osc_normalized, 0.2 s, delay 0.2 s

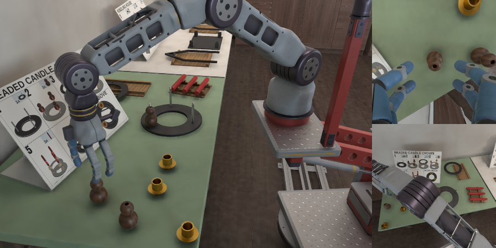R 921 367 116, 0 0 -100, -65 76 -1, 67, tips 19 -41 146, 18 42 146, -18 41 146, -18 -42 146. Base. Camera 723 1045 644, -4 -85 -52, -100 5 0

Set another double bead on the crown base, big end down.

[-0.006, 0.000, -0.152, 0.000, 0.000, 0.000, 0.09, 0.000, 0.019, 0.000, 0.000, -0.019, 0.000, 0.000, -0.019, 0.000, 0.000, 0.019, 0.000, 0.000, 0.000, 0.000]
